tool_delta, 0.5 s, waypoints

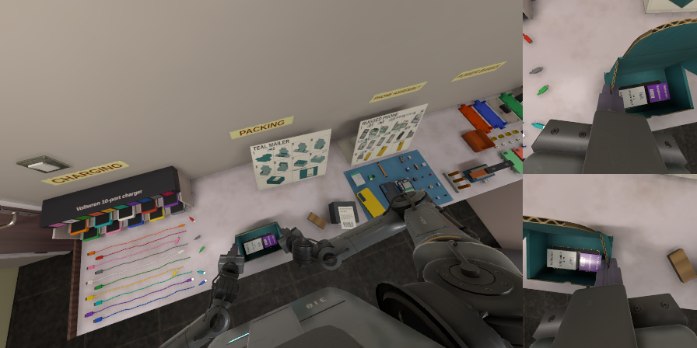R 100 836 39, -20 92 34, 83 -2 56, 2. L -117 837 -25, -1 82 57, 100 2 -2, 2. Base. Head -20 69. Camera 1848, 0 93 36, 100 0 0

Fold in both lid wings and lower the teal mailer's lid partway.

R494493501493507514499 L492510500509507488498 B500500500
